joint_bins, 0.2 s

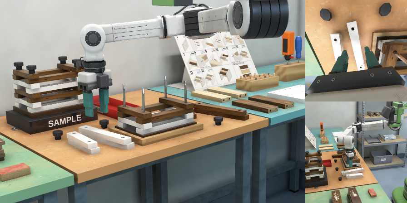R joints 20 83 -94 85 -96 86 52, 798 223 895, 0 0 -100, 25 -97 0, 48. Torso joints 393. Base. Camera -577 856 1280, 83 -50 -23, -52 -85 -3

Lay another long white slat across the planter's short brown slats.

127 124 125 126 125 124 127 130 128 128 128 128
